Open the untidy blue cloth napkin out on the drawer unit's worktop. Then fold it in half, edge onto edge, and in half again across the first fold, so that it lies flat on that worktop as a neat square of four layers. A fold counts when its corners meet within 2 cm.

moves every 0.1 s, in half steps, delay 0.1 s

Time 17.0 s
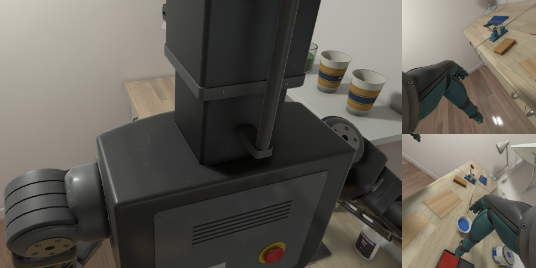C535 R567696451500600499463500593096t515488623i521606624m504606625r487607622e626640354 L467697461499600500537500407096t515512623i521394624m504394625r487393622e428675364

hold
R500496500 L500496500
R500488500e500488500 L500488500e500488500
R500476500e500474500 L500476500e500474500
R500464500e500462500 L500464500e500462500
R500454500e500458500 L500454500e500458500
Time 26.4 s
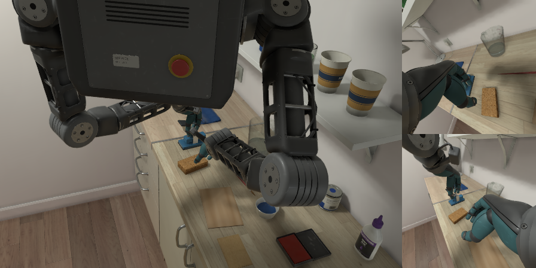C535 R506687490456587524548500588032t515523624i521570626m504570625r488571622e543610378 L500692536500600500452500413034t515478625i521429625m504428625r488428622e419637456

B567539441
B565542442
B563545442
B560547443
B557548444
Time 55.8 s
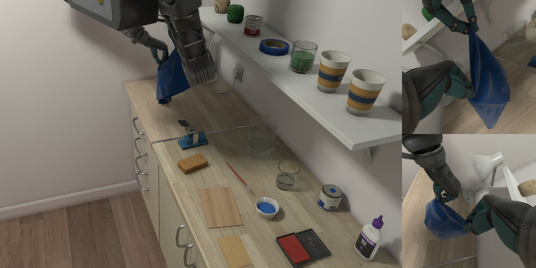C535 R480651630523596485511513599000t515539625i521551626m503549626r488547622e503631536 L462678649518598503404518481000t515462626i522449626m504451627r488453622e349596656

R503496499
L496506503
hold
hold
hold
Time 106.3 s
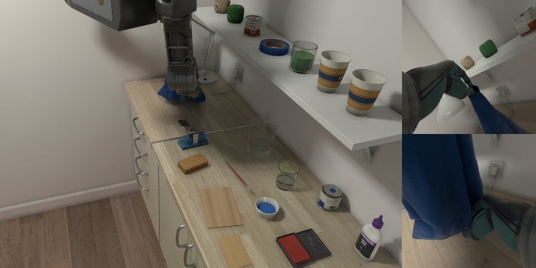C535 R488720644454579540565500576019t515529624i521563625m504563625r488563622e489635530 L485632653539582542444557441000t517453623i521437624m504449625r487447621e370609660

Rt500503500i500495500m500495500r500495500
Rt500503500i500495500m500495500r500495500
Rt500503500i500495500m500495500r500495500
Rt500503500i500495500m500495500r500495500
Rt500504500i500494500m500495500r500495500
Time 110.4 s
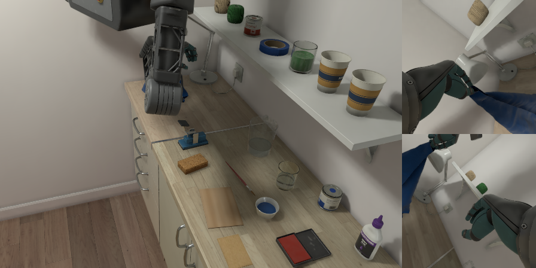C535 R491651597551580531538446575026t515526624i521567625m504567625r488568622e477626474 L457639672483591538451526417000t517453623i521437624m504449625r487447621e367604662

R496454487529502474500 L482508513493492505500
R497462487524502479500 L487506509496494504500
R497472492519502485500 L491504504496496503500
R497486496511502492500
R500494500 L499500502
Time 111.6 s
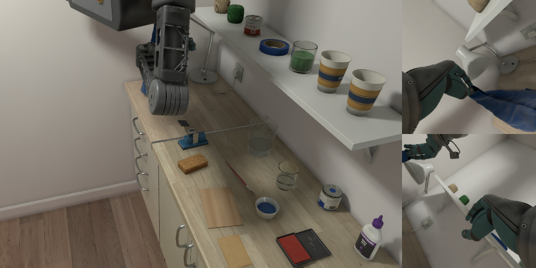C535 R491641594564562545528426562026t515526624i521567625m504567625r488568622e481624470 L454640675478592533454520413000t517453623i521437624m504449625r487447621e365603663

R506544514477498524500 L545488473508512488500e523516498
R506546514475496528500 L556486465510516485500
R508548515477496529500 L563484460512518481500
R507548517477496529500 L556486459510518480500
R507548517475496528500 L547488465508518479500
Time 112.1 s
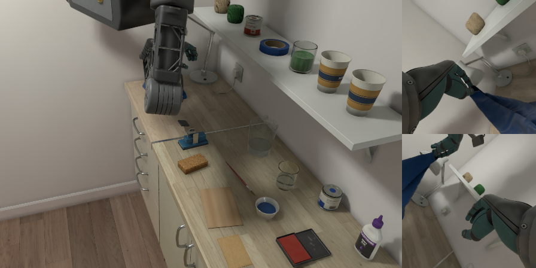C535 R492653597548582533540447575026t515526624i521567625m504567625r488568622e477625473 L466637667493591541447531421000t517453623i521437624m504449625r487447621e371607661

R506548519475496528500 L539490471505518478500
R506548519475496528500 L536492469503518477500
R506548519475496528500 L535492471501518476500
R505548521477498529500 L533492470501518476500e493498501
R507550521483498529500 L533492470503518477500
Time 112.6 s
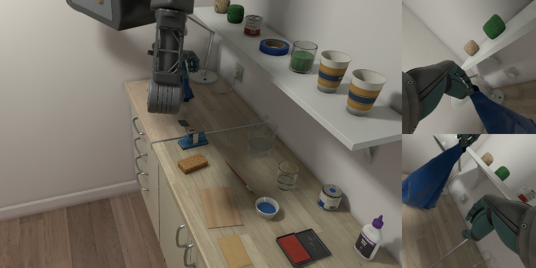C535 R492666601525596514546475585026t515526624i521567625m504567625r488568622e478630483 L478634659518588544443546432000t517453623i521437624m504449625r487447621e372610659

R506554523492500530500 L532492471503518477500
R509562522503504530500 L525496477501514480500
R507568526513508531500 L515498483502510487500
R508572529518508531500 L509498491501506494500
R507572530518508531500
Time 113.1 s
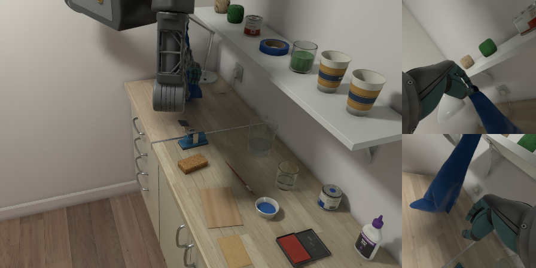C535 R493682607499599510551492585026t515526624i521567625m504567625r488568622e481633490 L486633652538582542443557440000t517453623i521437624m504449625r487447621e371610658

R506572532517508533500
R506572532517508533500e525506526
R508572533518510531500e528506530
R506570532518510531500
R504570531518508531500
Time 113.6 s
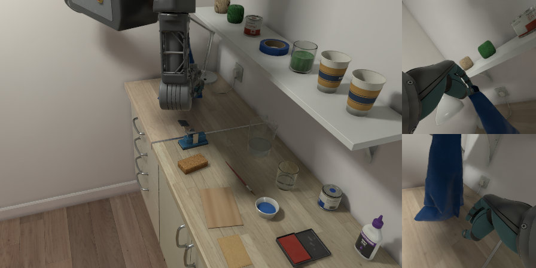C535 R494700616472592526560495580026t515526624i521567625m504567625r488568622e487635496 L486632652540582541443557441000t517453623i521437624m504449625r487447621e371610658

R506566532516508530500
R505552525512506524500
R503536517510504516500
R502518505
R502506501
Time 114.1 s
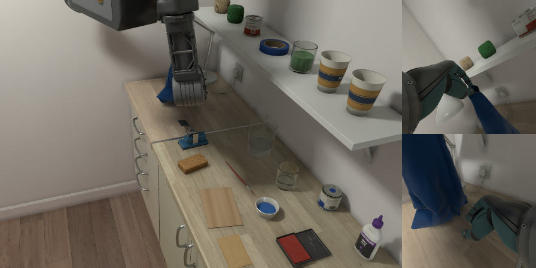C535 R494715624454579540565500576026t515526624i521567625m504567625r488568622e496635506 L486632652540582542443557441000t517453623i521437624m504449625r487447621e371610658

hold
hold
hold
hold
hold
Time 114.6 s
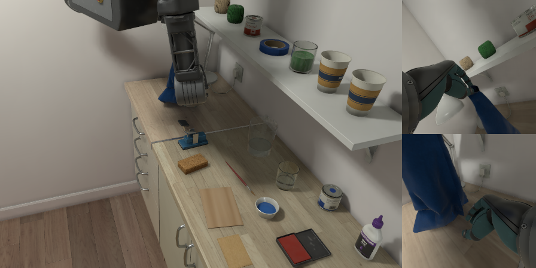C535 R494716624453579540565500576026t515526624i521567625m504567625r488568622e497635507 L486632652540582541443557441000t517453623i521437624m504449625r487447621e371610658

hold
hold
hold
hold
hold
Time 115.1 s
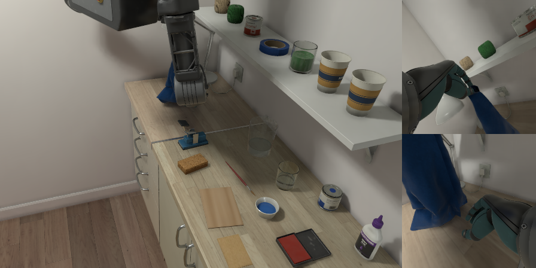C535 R494716624453579540565500576026t515526624i521567625m504567625r488568622e497635507 L486632652540582541443557441000t517453623i521437624m504449625r487447621e371610658

hold
hold
hold
hold
hold
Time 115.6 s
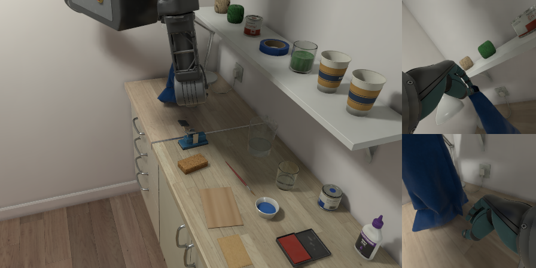C535 R494716624453579540565500576026t515526624i521567625m504567625r488568622e497635507 L486632652540582541443557441000t517453623i521437624m504449625r487447621e371610658

hold
hold
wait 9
R504504509
R508510520500502500500
R513514536
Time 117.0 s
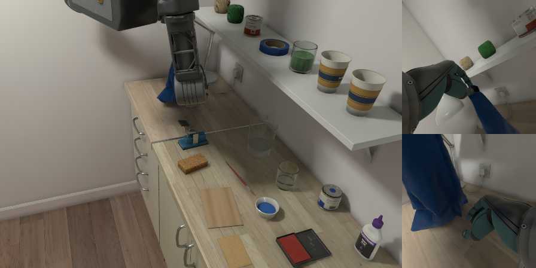C535 R494716624453579540565500576026t515526624i521567625m504567625r488568622e497635508 L486632652540582541443557441000t517453623i521437624m504449625r487447621e371610658

R518518545
R518518549
R511516546 L500500500
R498512539
R495506533
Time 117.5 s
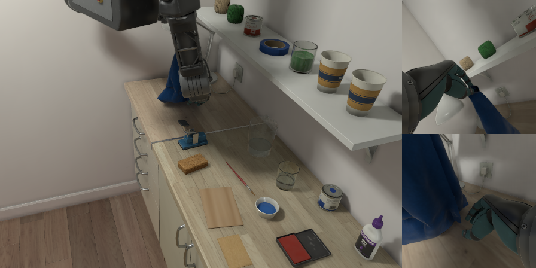C535 R498720635453579540565500576026t515526624i521567625m504567625r488568622e500634522 L486632652540582542443557441000t517453623i521437624m504449625r487447621e371610658

R487504531
R486504529
R487502527
R491500522
R494500513
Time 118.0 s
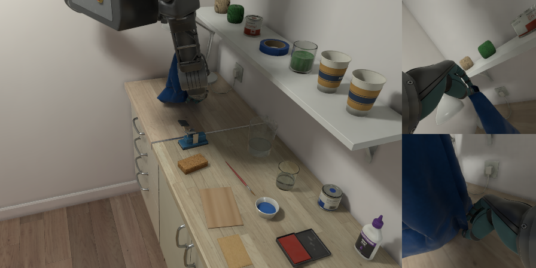C535 R495722643454579540565500576026t515526624i521567625m504567625r488568622e498633531 L486632652540582541443557441000t517453623i521437624m504449625r487447621e371610658

hold
hold
hold
Rt500505500i500496500m500495500r500495500
hold
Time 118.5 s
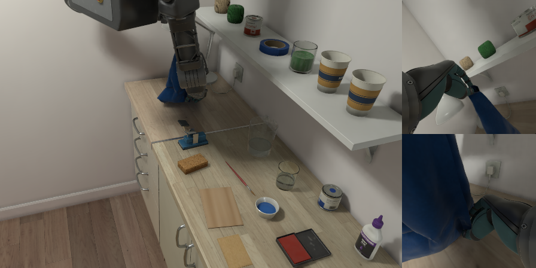C535 R494722645454579540565500576025t515526624i521567625m504567625r488567622e497633533 L486632652540582541443557441000t517453623i521437624m504449625r487447621e371610658

Rt500505500i500496500m500495500r500495500
Rt500505500i500496500m500494500r500495500
Rt500504500i500496500m500495500r500495500
Rt500505500i500496500m500494500r500495500
Rt500505500i500496500m500494500r500495500
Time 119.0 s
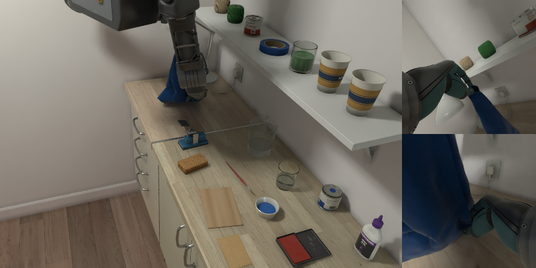C535 R494722645454579540565500576010t515534625i521560625m504558626r488559622e497633533 L486632652540582541443557441000t517453623i521437624m504449625r487447621e371610658

Rt500505500i500496500m500494500r500495500
Rt500505500i500496500m500494500r500495500
Rt500505500i500495500m500494500r500495500
Rt500506500i500495500m500495499r500495500
Rt500506500i500495500m500496499r500495500
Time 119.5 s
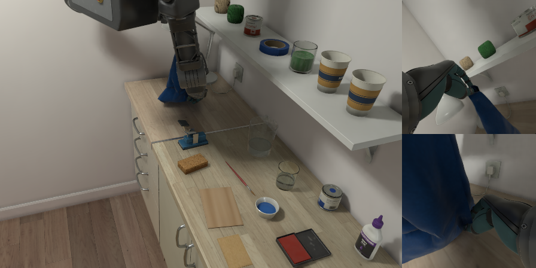C535 R494722645454579540565500576000t515540625i521554626m504550626r488551622e497633533 L486632652540582541443557441000t517453623i521437624m504449625r487447621e371610658

Rt500507499i500494499
Rt499504499i500493498
Rt500510497m500496498
Rt500514496i499491497m500495498
Rt501518494i499489496m501495497
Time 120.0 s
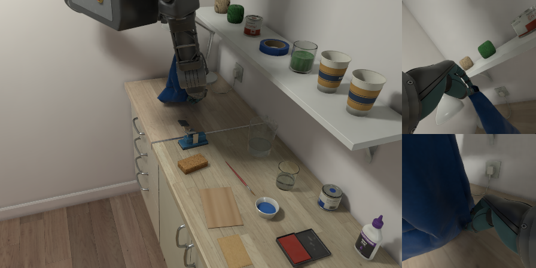C535 R494722645454579540565500576000t516541626i522553626m504548626r488547622e497633533 L486632652540582541443557441000t517453623i521437624m504449625r487447621e371610658

hold
Ri498489496
hold
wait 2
R499494493497496496500 L499500502500498500500
R499486484495494493500 L496500503501496503500
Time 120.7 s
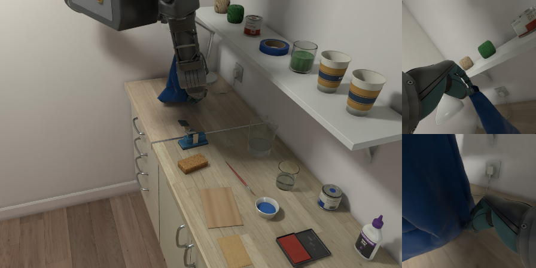C535 R494722645454579540565500576000t515542626i521553626m504548626r488547622e497633533 L486632652540582541443557441000t517453623i521437624m504449625r487447621e371610658

R498474468489488486500 L493500505499494506500
R498464459486484479500 L490500506500494509500
R499454453483480476500 L488500510501490512500
R497450452482480473500 L487502513500488513500
R498448450482482473500 L486502515499486515500
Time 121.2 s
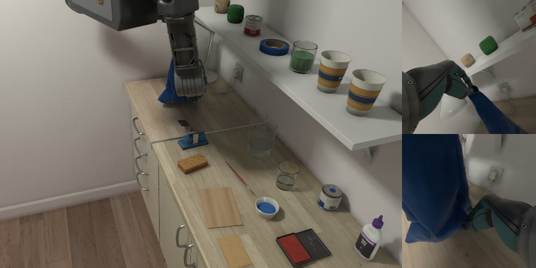C535 R494714636462588527556499583000t515542626i521553626m504549626r488547622e496635520 L484633654532584544443554438000t517453623i521437624m504449625r487447621e372611658

R493446452484484474500e511498447 L484502514500486518500
R492436445488490471500e501498440 L485500512501488516500
R492422440489496468500 L485502512499488515500
R488414436490500466500 L483502512499486515500
R491408437492502462500 L487502513501486516500e521504504
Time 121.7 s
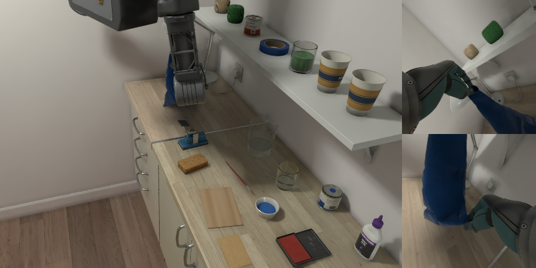C535 R494699621484598512547497588000t515542626i521553626m504549626r488547622e495635505 L479633657515587546444546431000t517453623i521437624m504449625r487447621e376613658

R488406438492502462500 L484502514500490513500
R487406442491502464500 L478504518499492511500
R487412451492502467500 L471504521498492508500
R491420460494502468500 L467506526498492508500
R491434469505502471500e494492472 L463508529497494510500
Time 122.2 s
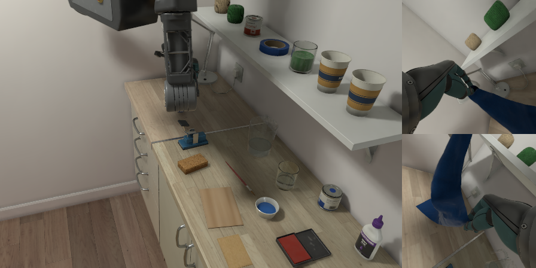C535 R493674606516599505546488588000t515542626i521553627m504549626r488547622e489633492 L473634662501589546446540426000t517453623i521437624m504449625r487447621e377613658

R493448474517502475500 L460510531497494510500
R494454477523502476500 L459512529497492510500
R493456479526502475500 L460512527497492510500
R492454480529502474500 L463512524495490511500
R493454483530502475500 L468510524493490510500
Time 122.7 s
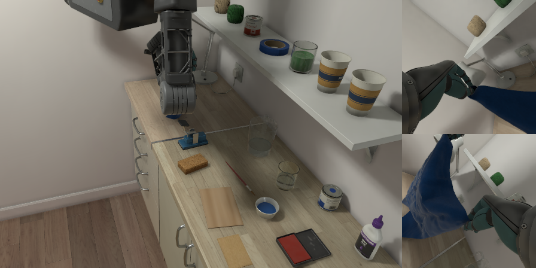C535 R492659599539591517543466583000t515542626i521553627m504548626r488547622e487630482 L463637669491589544448533421000t517453623i521437624m504449625r487447621e369607660

R493454483530502475500 L471510521491490509500
R495454484529502474500 L475510519489490508500e491484509
R495454484529502474500 L479508514490492506500
R496456487529502474500 L483506512493494505500
R496466489522502479500 L488506505496496504500
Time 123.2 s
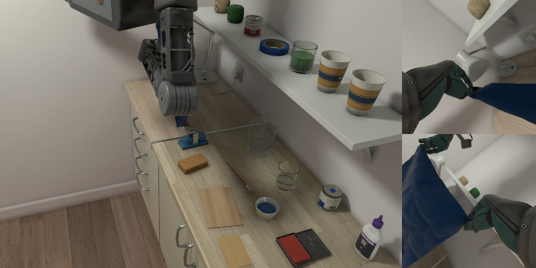C535 R491646595558572538534437569000t515542626i521553626m504548626r488547622e489626474 L455639674481592535453523415000t517453623i521437624m504449625r487447621e365603662

R497476492516502486500 L494502504498496504500
R499488497 L498500504499498502500
L499500502
hold
hold
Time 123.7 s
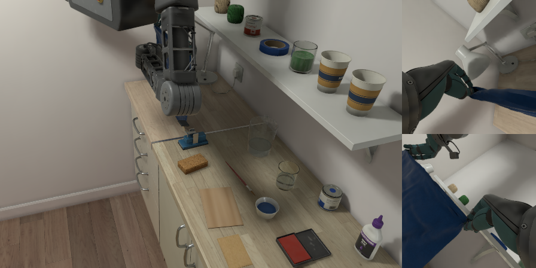C535 R490640594565561545527425561000t515542626i521553626m504548626r488547622e490625473 L453640675478592532455520413000t517453623i521437624m504449625r487447621e365603662

hold
hold
hold
hold
hold
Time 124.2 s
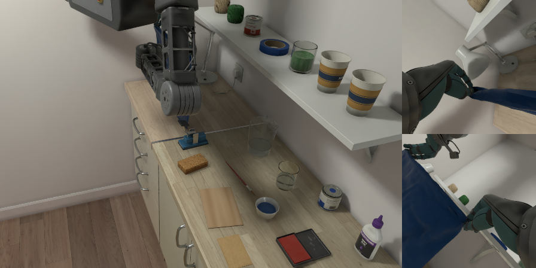C535 R491640594565561545527425561000t515542626i521553626m504548626r488547622e490625473 L453640675477592533455520413000t517453623i521437624m504449625r487447621e365603662

hold
hold
hold
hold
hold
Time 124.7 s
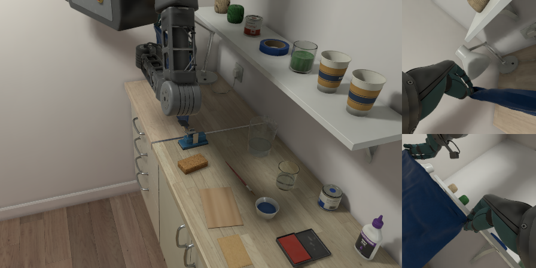C535 R491640594565561545527425561000t515542626i521553626m504548626r488547622e490625473 L453640675478592533454520413000t517453623i521437624m504449625r487447621e365603662

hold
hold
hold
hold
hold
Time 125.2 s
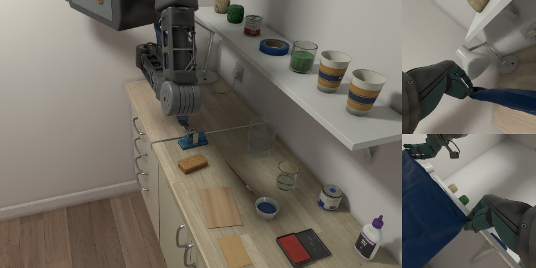C535 R491640594565561545527425561000t515542626i521553626m504548626r488547622e490625473 L453640675478592533454520413000t517453623i521437624m504449625r487447621e365603662

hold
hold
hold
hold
R493500496502498501500 L495502497497498501500
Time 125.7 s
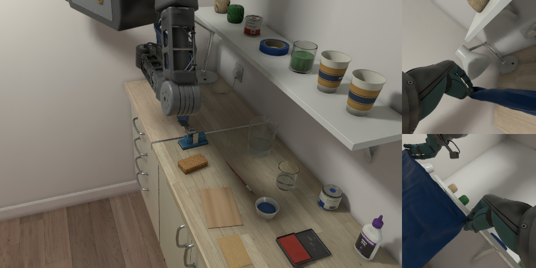C535 R491640594565561545527425561000t515542626i521553626m504548626r488547622e490625473 L453640675478592533454520413000t517453623i521437624m504449625r487447621e365603662

R484502492501496503500 L487506496493494501500
R469506487503494508500 L473512491487488503500
R456508480503492513500 L461514489484484505500
R442510473503490517500e500488482 L452518485479480507500
R434512471504488520500 L447522485476476508500
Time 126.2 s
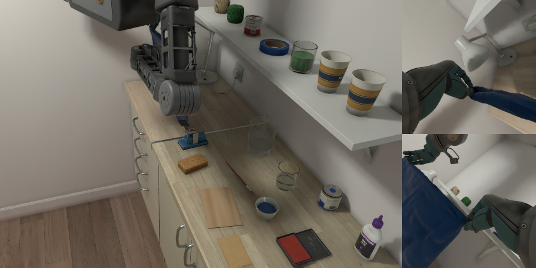C535 R483642591559564549529426561000t515542626i521553626m504548626r488547622e490624471 L447643672473594521462510408000t517453623i521437624m504449625r487447621e362602661

R429514471505488521500 L445524484476476508500
R429516469505486521500 L445526484476476508500
R430520469504486520500 L445526486476476508500
R432526470501486521500 L447530485476476508500
R434532471493486519500 L445534484483482507500e470474496
